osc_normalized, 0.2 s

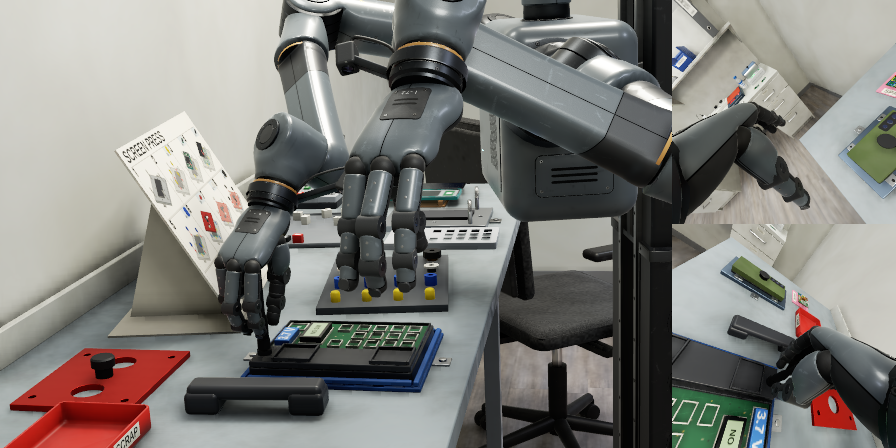R 436 206 72, 0 -2 -100, 50 86 -2, 22, tips 16 28 123, 25 66 125, 6 66 124, -13 40 67. L 283 597 249, -2 2 -100, -39 -92 -1, 96, tips 17 13 122, 29 -106 123, 6 -107 125, -18 -107 121. Base. Camera 297 1381 460, 4 -97 -23, -100 -2 -6

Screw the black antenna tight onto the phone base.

[0.000, 0.000, -0.006, -0.009, 0.011, 0.341, 0.53, 0.000, 0.000, 0.000, 0.000, 0.000, 0.000, 0.000, 0.000, 0.000, 0.000, 0.000, 0.000, 0.000, 0.000, 0.000, 0.000, 0.000, 0.000, -1.00, 0.000, 0.000, 0.000, 0.000, 0.000, 0.000, 0.000, 0.000, 0.000, 0.000, 0.000, 0.000, 0.000, 0.000, 0.000]
